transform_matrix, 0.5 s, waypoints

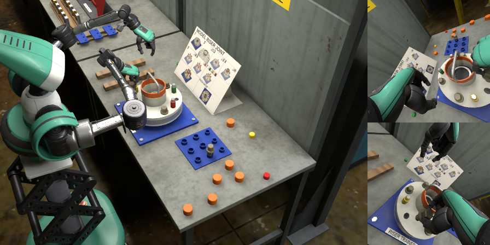R 456 101 1044, 1 -1 -100, 100 3 0, 11, tips 15 29 124, 15 65 125, 7 45 63, -10 42 56, -22 41 51. L 589 203 1117, -1 0 -100, -69 72 1, 22, tips 15 -21 124, 15 -73 125, 6 -43 74, -10 -40 66, -21 -39 60. Base. Camera -23 -1310 2220, 34 63 -70, 88 -48 -1
right matrix: -0.035 0.999 0.005 0.456 0.999 0.035 -0.010 0.101 -0.011 0.005 -1.000 1.044; gripper: 0.011; thumb: 0.015 0.029 0.124; index: 0.015 0.065 0.125; middle: 0.007 0.045 0.063; ring: -0.010 0.042 0.056; little: -0.022 0.041 0.051
left matrix: -0.719 -0.695 -0.005 0.589 -0.695 0.719 0.004 0.203 0.001 0.006 -1.000 1.117; gripper: 0.022; thumb: 0.015 -0.021 0.124; index: 0.015 -0.073 0.125; middle: 0.006 -0.043 0.074; ring: -0.010 -0.040 0.066; little: -0.021 -0.039 0.060
base: 0.000 0.000 0.000

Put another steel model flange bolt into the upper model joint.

right matrix: -0.017 1.000 0.009 0.454 1.000 0.017 -0.003 0.131 -0.003 0.009 -1.000 1.008; gripper: 0.000; thumb: 0.016 0.043 0.120; index: 0.017 0.050 0.121; ring: -0.010 0.043 0.056; little: -0.021 0.042 0.052
left matrix: -0.719 -0.695 -0.006 0.589 -0.695 0.719 0.004 0.203 0.001 0.007 -1.000 1.116; gripper: 0.023; thumb: 0.016 -0.021 0.124; index: 0.015 -0.072 0.125; middle: 0.006 -0.044 0.074; ring: -0.010 -0.040 0.065
base: 0.000 0.000 -0.001
